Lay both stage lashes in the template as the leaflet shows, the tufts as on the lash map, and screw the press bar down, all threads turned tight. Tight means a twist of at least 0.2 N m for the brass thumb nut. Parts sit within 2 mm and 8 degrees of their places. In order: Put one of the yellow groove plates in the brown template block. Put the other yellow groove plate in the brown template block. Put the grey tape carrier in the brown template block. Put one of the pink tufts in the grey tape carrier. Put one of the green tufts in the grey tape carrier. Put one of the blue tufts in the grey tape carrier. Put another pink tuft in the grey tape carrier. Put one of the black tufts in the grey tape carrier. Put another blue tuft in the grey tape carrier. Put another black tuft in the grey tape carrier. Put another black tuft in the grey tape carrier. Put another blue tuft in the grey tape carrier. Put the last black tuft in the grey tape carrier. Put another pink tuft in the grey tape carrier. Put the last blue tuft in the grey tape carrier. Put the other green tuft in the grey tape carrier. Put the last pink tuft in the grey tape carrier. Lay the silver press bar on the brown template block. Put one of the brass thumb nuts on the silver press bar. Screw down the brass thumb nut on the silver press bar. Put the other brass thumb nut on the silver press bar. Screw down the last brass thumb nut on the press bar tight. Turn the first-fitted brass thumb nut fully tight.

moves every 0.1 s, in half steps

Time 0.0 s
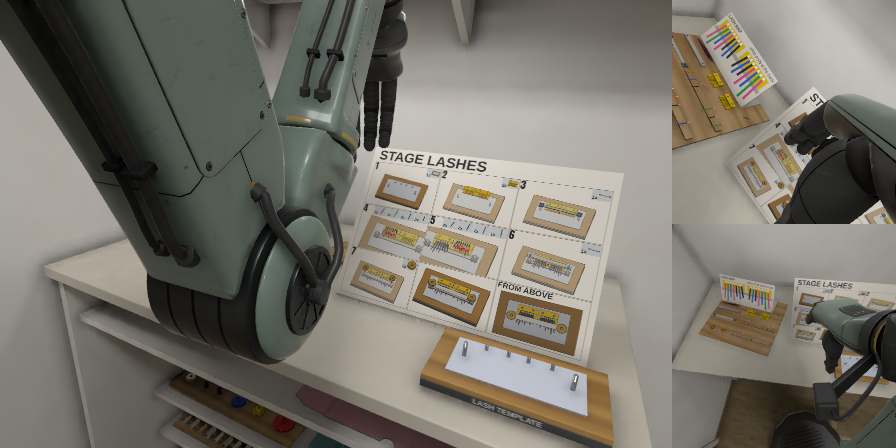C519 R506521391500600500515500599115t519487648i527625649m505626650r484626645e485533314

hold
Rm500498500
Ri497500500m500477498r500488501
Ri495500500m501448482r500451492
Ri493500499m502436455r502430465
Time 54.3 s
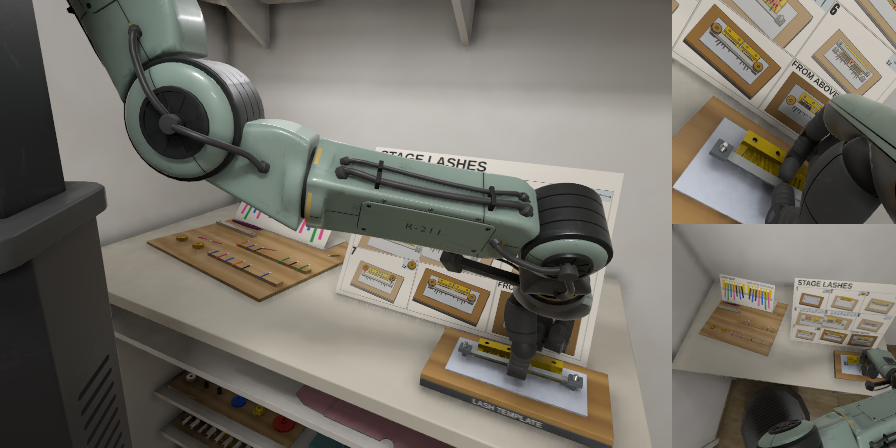C519 R563589366500600500554500584000t522542629i525566632m508553578r486551569e468510347

R498500499t500498500i500501499
Rt500498500i500502500
R500496500t500496500i499504500
R500490500t500497500
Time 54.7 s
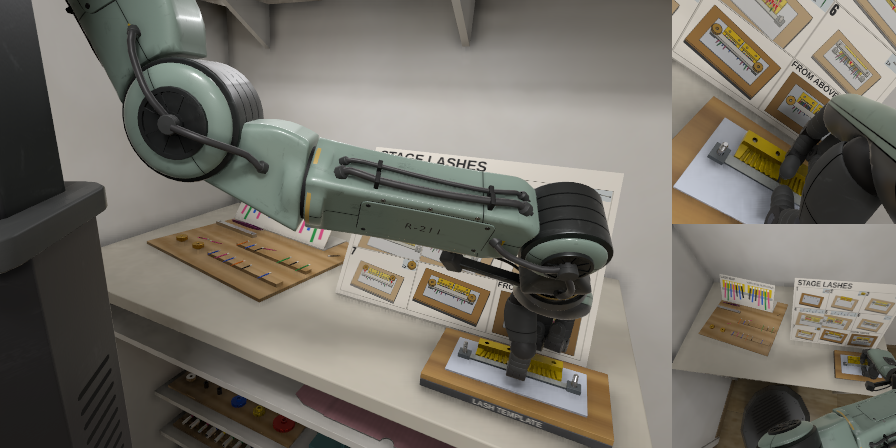C519 R563589366500600500554500584003t522539629i524570632m508553578r486551569e468510347

R500484500t500500499i499504500m500499505r500499505
R500482500t500502500i500502499m500500507r500499506
R498488499m500500507r500499507
Rm500500507r500499505
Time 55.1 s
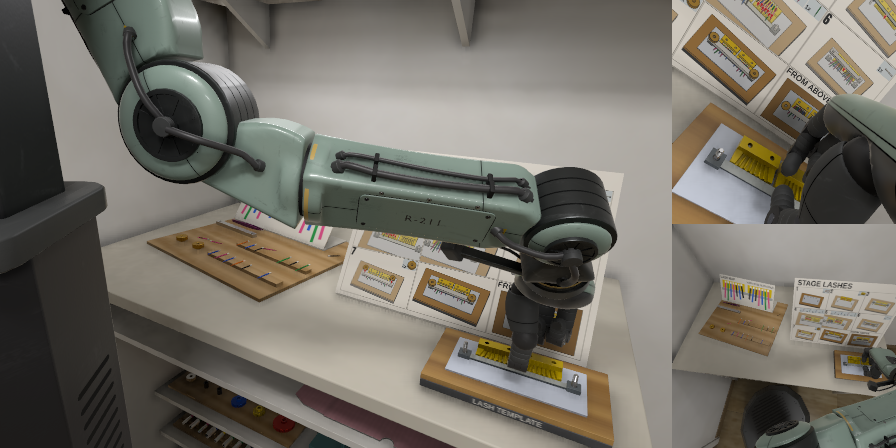C519 R562586366500600500554500584003t522540629i524572631m508553585r486549576e467511347

R500500500t500501500m500499504r500499504
Rm499500503
R499498502
R495484504i500499500m500501501
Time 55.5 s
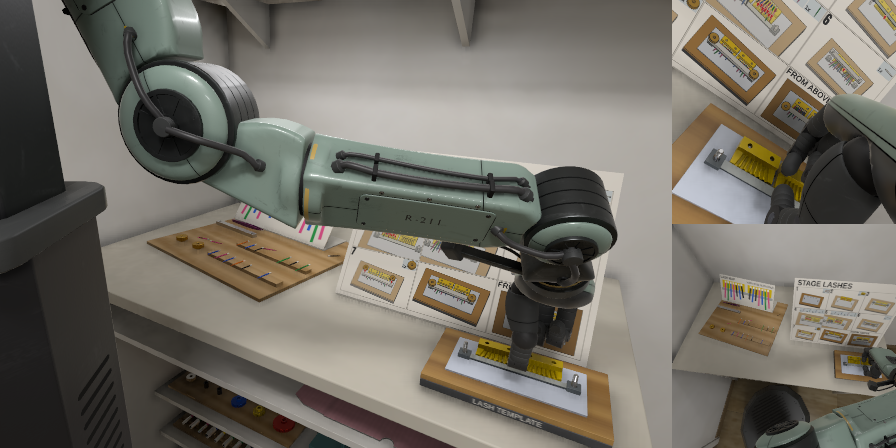C519 R562585367500600500554500584003t522540629i524572631m508552589r487548579e467511347

R487472512500502500500
R464476531m500500501
R440488552500504500500
R422496568500508500500
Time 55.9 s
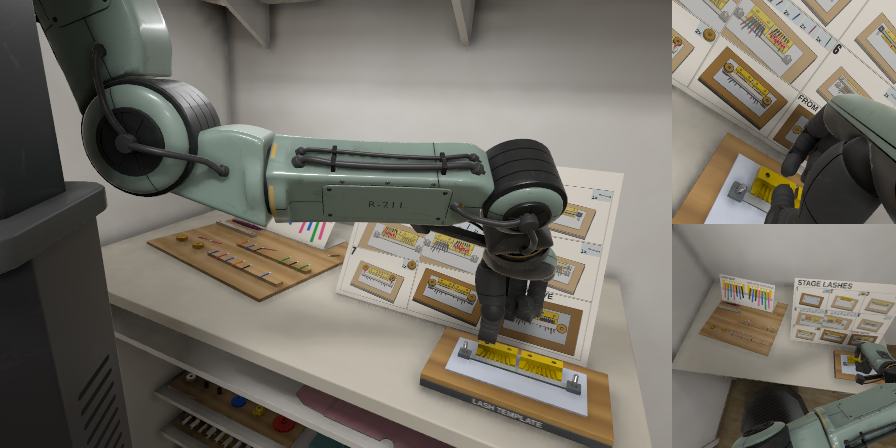C519 R553581375500600500556500583002t522541629i524571631m508552590r487548579e457515350

R413500579500508500500
R409500581502508501500
R408502583502510501500
R409502581503512499500
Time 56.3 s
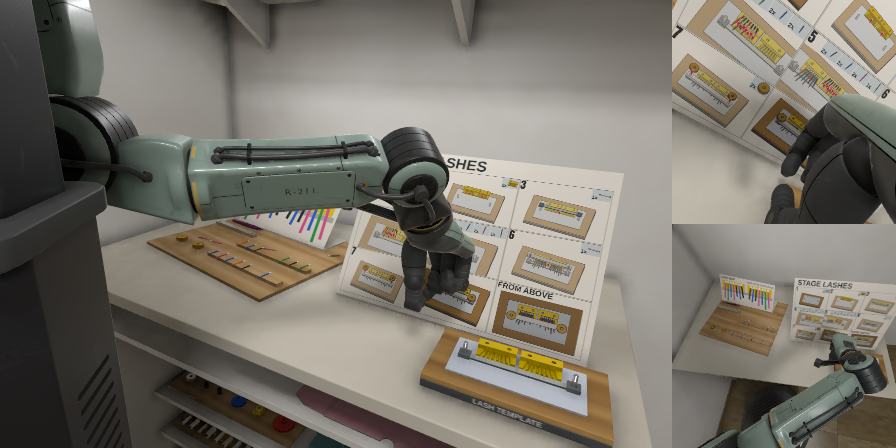C519 R533581393500600500563500578002t522541629i524571631m508552590r487548579e435519353

R410500580503512499500
R411500578502512501500
R414502575502512501500
R422502570503510499500
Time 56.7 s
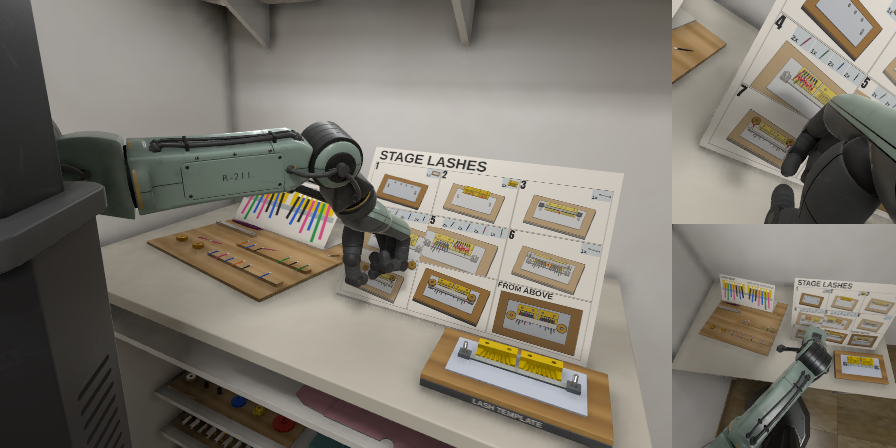C519 R513581410501600500570499572002t522541629i524571631m508552590r487548579e419519348

R429500565503510499500
R432500562502510501500
R433500560502510501500
R434500558503510499500
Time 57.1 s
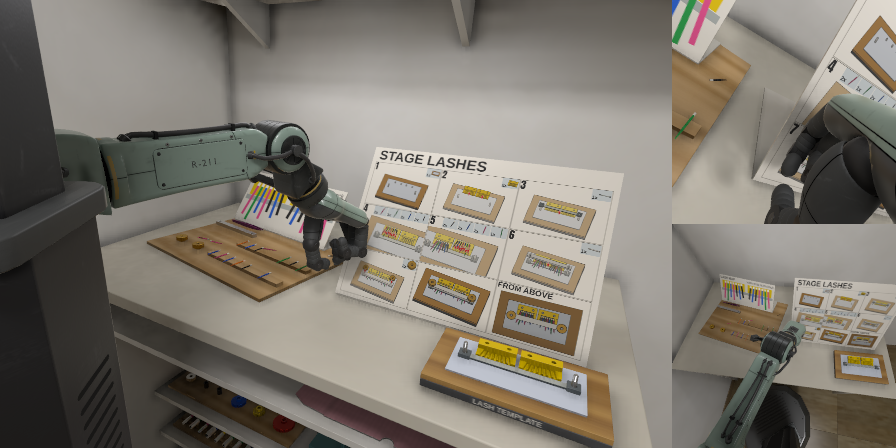C519 R498581424502600500575499566002t522541629i524571631m508552590r487548579e415519342

R437500558504510500500
R437502558504510502500
R434502558501510503500
R433502560502510501500
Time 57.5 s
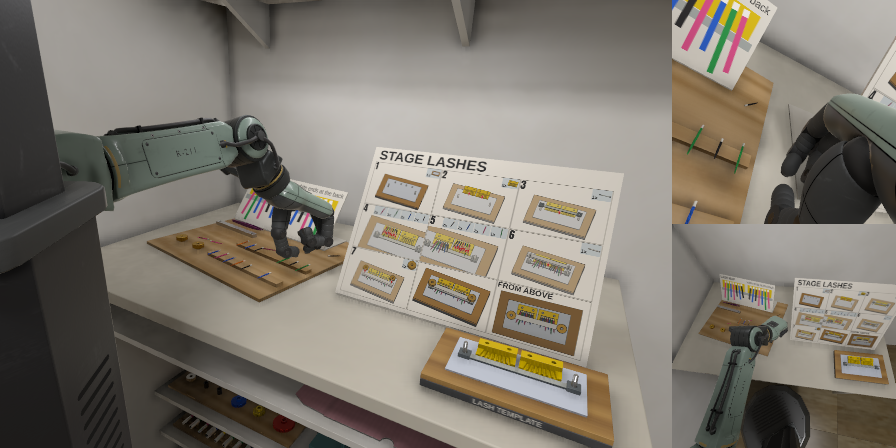C519 R483581437502600501580498559002t522541629i524571631m508552590r487548579e419519339

R432502562502510501500
R430504563502510501500
R425504567500510500500
R421506572499512502500
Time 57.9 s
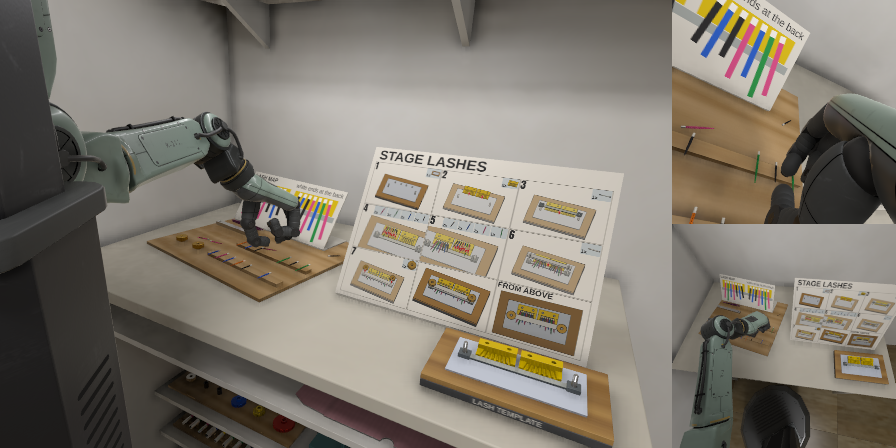C519 R467582452503600502585496552002t522541629i524571631m508552590r487548579e424519345

R415508578501512503500
R412508581501510503500
R412506581501510503500
R412506581500510500500
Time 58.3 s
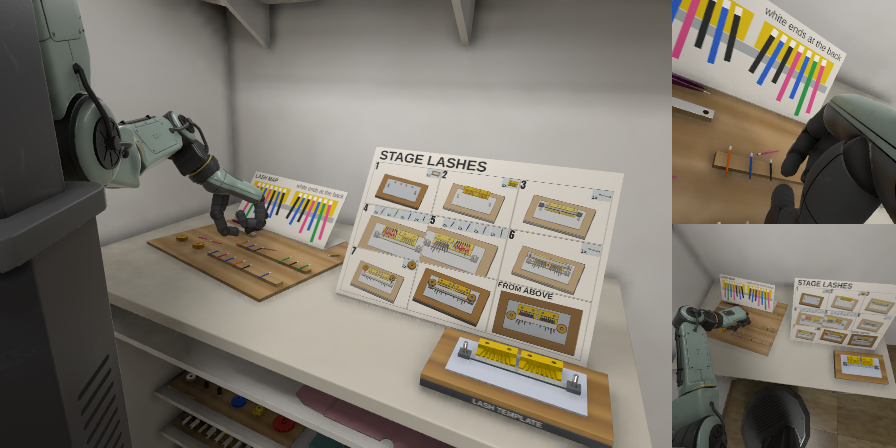C519 R447584470503600502590496544002t522541629i524571631m508552590r487548579e425519363

R417506574500508500500
R425504567499506502500
R439510554501504503500
R454520542501504503500
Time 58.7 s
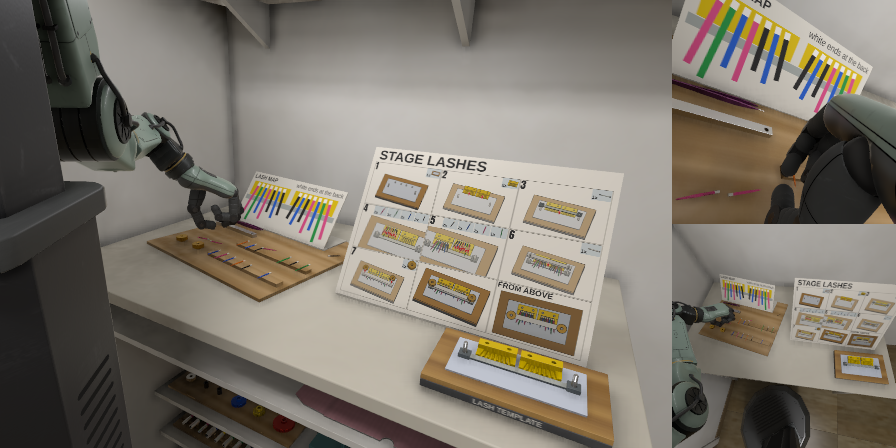C519 R431586483504600502592496540002t522541629i524571631m508552590r487548579e420515382

R474526525
R490526511
R498520499
R501506498
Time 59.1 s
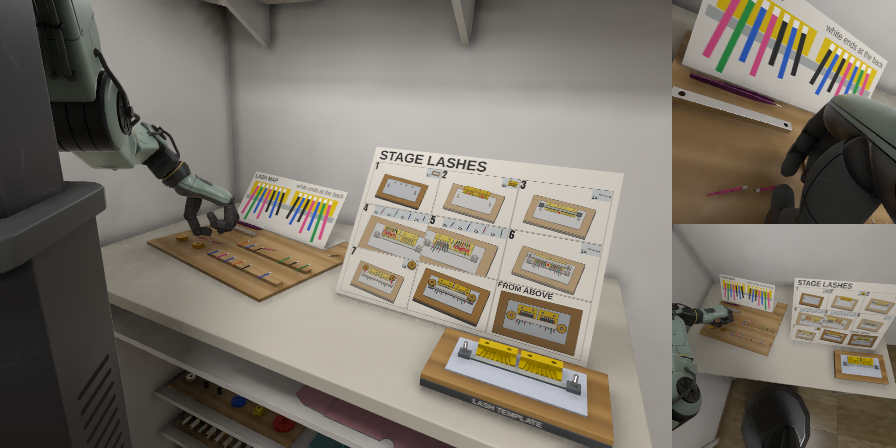C519 R429591486503600502592496539002t522541629i524571631m508552590r487548579e418513387

R501500498
hold
hold
R496510507
R493522514500498500500
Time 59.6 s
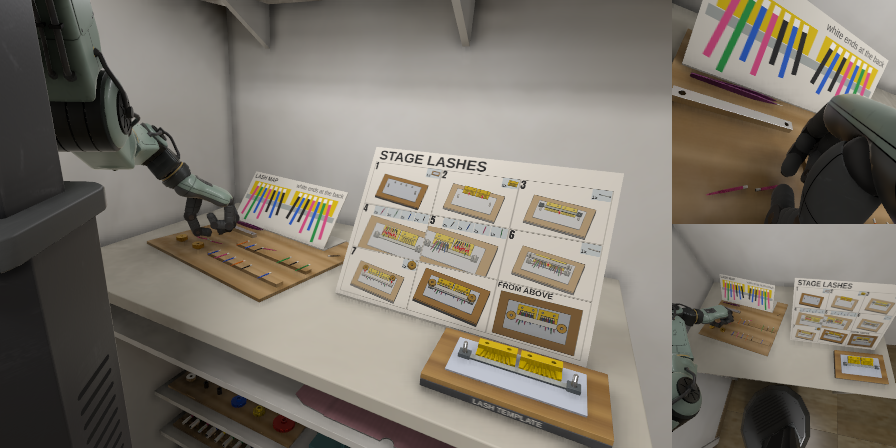C519 R429592486503600502592497539002t522541629i524571631m508552590r487548579e418512388

R495526511
R498520504
R498510499
hold
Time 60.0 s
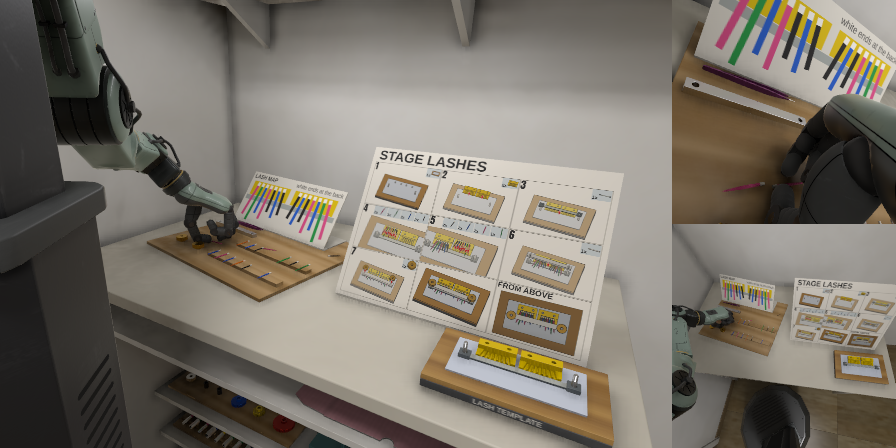C519 R428596488503600502592497540002t522541629i524571631m508552590r487548579e417511391

hold
R502500501
Rt500501500i500499500
Rt500505500i500495500
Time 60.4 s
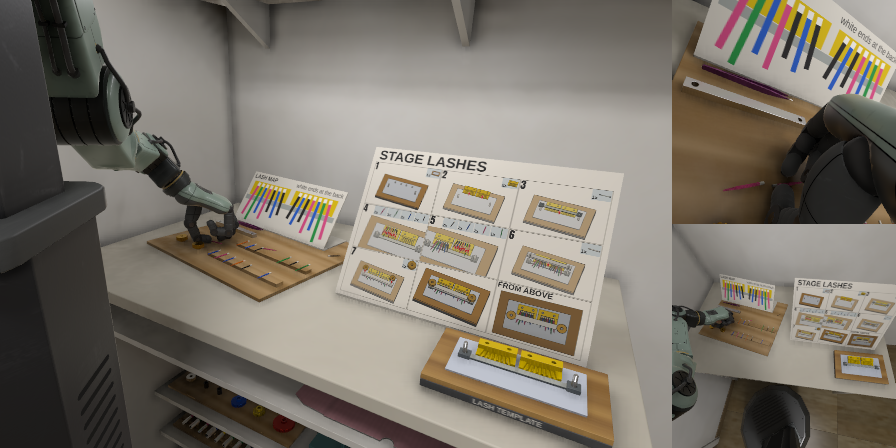C519 R428596488503600502592497540002t522541629i524571631m508552590r487548579e417511391

R500502500
Rt500505500i501495500
Rt500504500i501495500
Rt500504500
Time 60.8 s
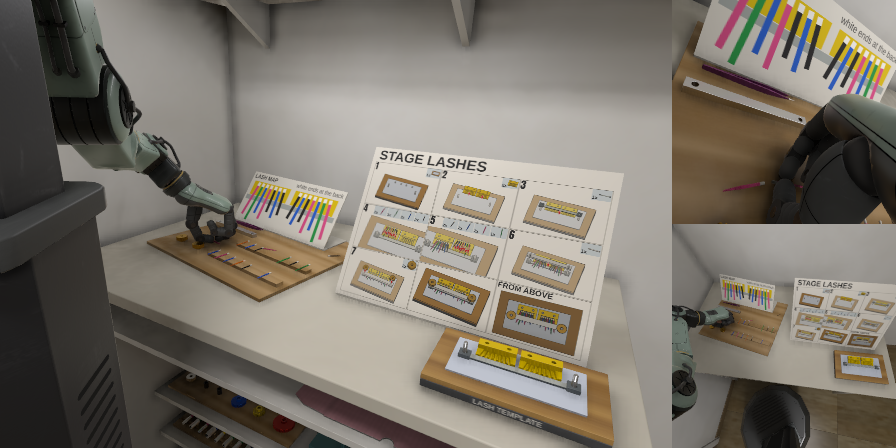C519 R428596488503600502592497540000t522547629i525566631m508552590r487548579e417511391

Rt500501500i500499500
Rt500502498i500497498m500500499r500500499
Rt500503498i500496498m500500496r500500497
Rr500500496
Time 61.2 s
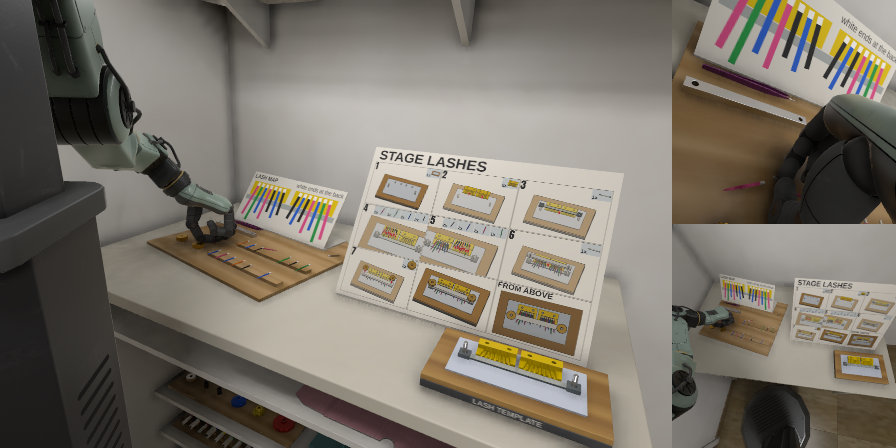C519 R428596488503600502592497540000t522548629i525564630m508552588r487548578e417511391

Rm500500496
Rm500500496r500500497
Rm500500496r500501497
Rm500500496r500501497
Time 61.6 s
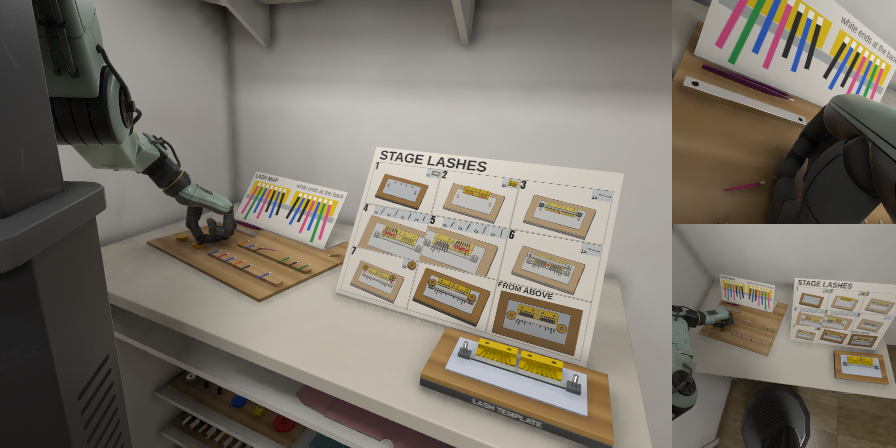C519 R428596488503600502592497540000t522548629i525564631m508552583r487549574e417511391

Rr500501498
Rr500501498
R501484498
R502466496
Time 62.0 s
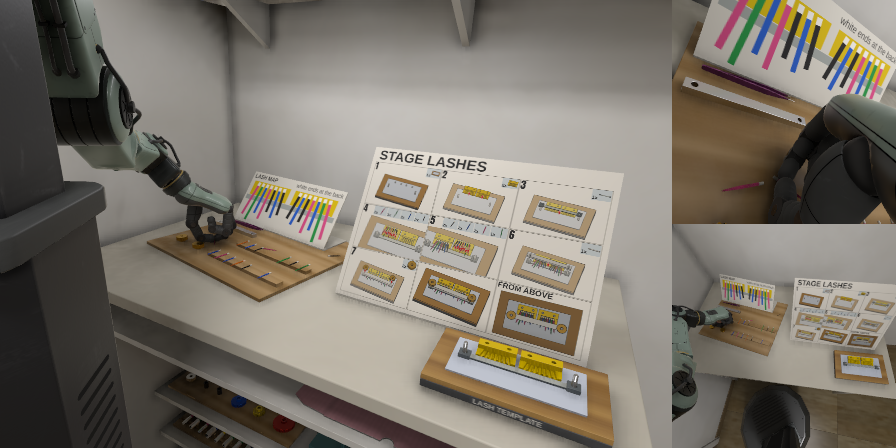C519 R428595487503600502592497540000t522548629i525563631m508552580r486550571e417512390

R522460480500504500500
R547464457500510500500
R569474434500516500500
R585484422500518500500
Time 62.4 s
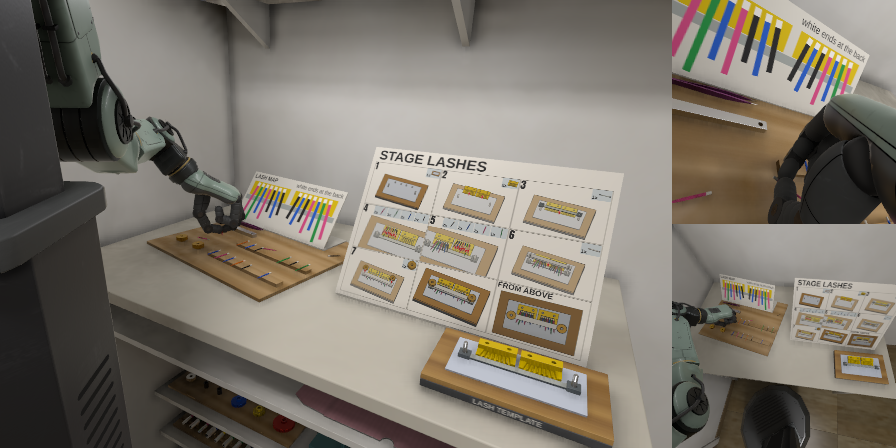C519 R437587479503600502594497534000t522548629i525563631m508552580r486550571e421516379

R592490417498522499500
R593490415498526499500
R593490415499526497500
R593490415499528497500
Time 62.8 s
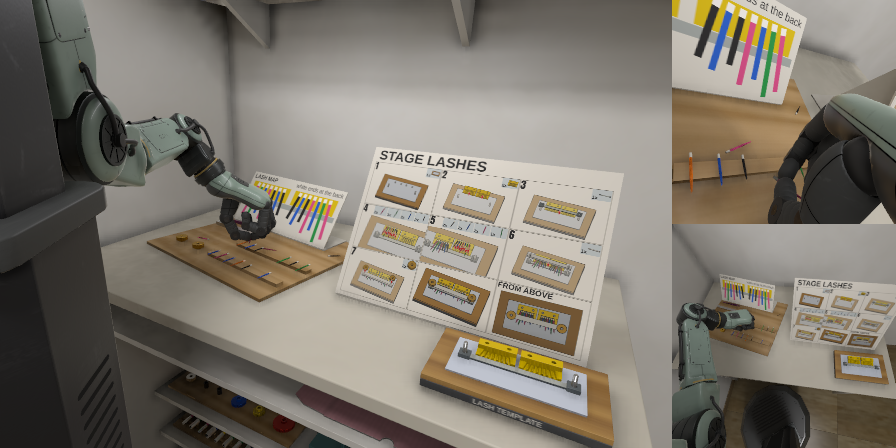C519 R458585460503600501599497516000t522548629i525563631m508552580r486550571e426519364

R593490415498530499500
R591492414498532499500
R590494416499532497500
R593496415499532497500
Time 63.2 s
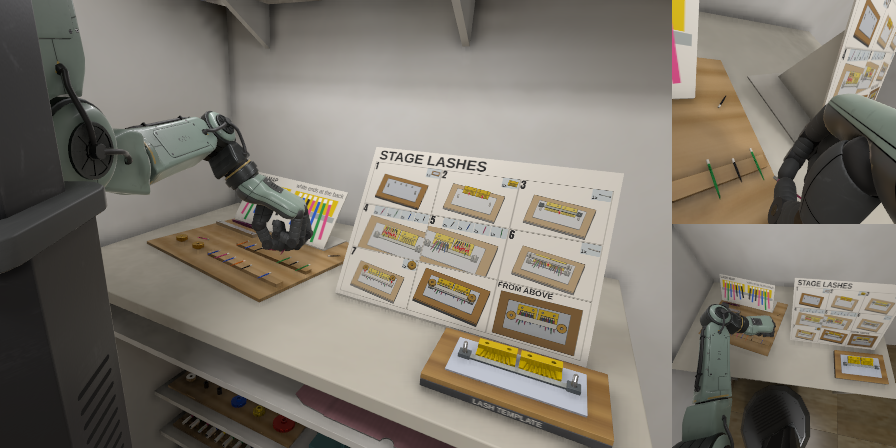C519 R478583441502600501600498493000t522548629i525563631m508552580r486550571e427520355

R593498415499534497500
R593500415499534497500
R593500415497534496500
R593500415496532498500
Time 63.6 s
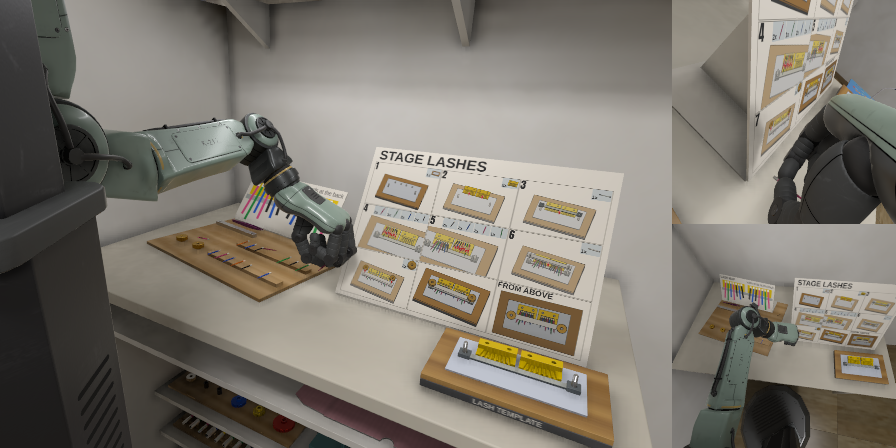C519 R499582422503600500595498468000t522548629i525563631m508552580r486550571e426520352

R593500415498532499500
R593500415499532497500
R593500415497530496500
R593500415497528496500
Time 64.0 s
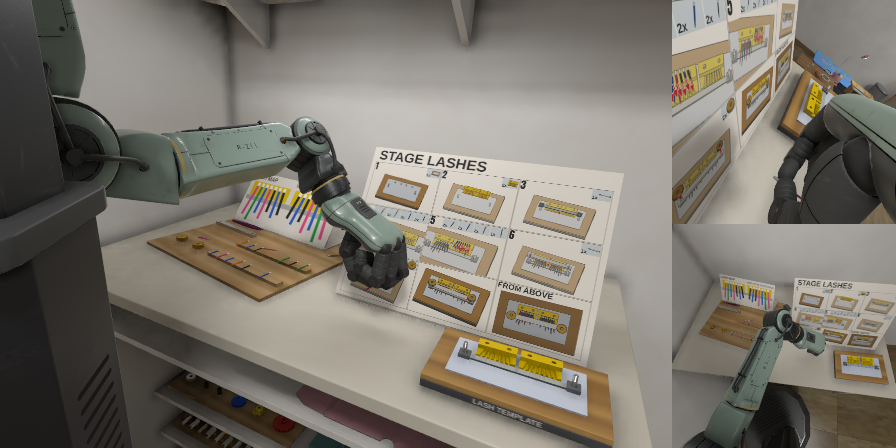C519 R519582404502600499585498447000t522548629i525563631m508552580r486550571e430519355

R593500415497526496500
R593500415497524496500
R586498420499522497500
R578498427498518499500
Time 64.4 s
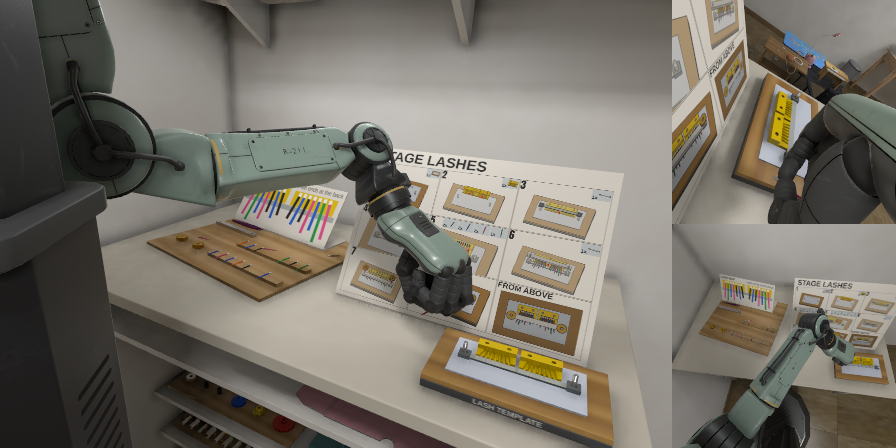C519 R539582385502600499574498433000t522548629i525563631m508552580r486550571e439518359

R567502440496514498500
R555504450497510496500
R538510465499506497500
R521516481
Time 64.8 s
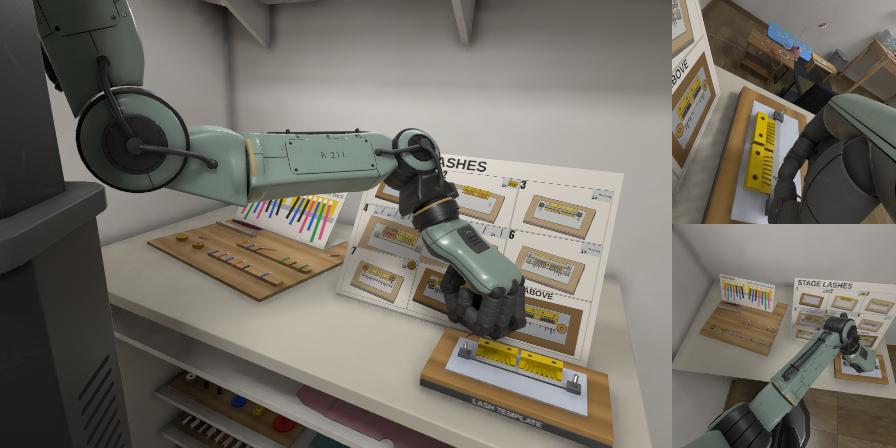C519 R551584374502600499569498427000t522548629i525563631m508552580r486550571e447517361

R509512491
R502504496
hold
hold
